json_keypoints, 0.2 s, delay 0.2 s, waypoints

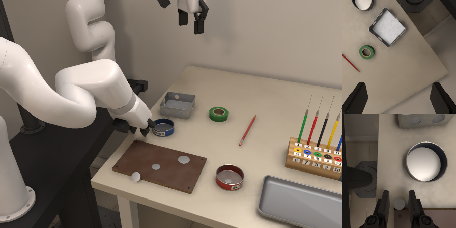R 367 -105 48, 7 49 -87, 99 -14 0, 29. L 463 164 270, 0 -1 -100, -66 75 -1, 89. Camera 635 -773 566, -21 81 -55, 97 24 -1
{"right": {"points": [358.7, -164.3, 151.8, 342.4, -101.9, 47.6, 391.2, -108.8, 47.5]}, "left": {"points": [462.6, 165.4, 389.7, 426.7, 204.9, 269.3, 498.4, 122.9, 270.3]}}

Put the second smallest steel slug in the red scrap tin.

{"right": {"points": [358.0, -167.2, 135.7, 342.3, -104.3, 31.8, 391.0, -111.3, 31.8]}, "left": {"points": [463.0, 165.7, 389.7, 427.0, 205.2, 269.2, 498.8, 123.2, 270.2]}}
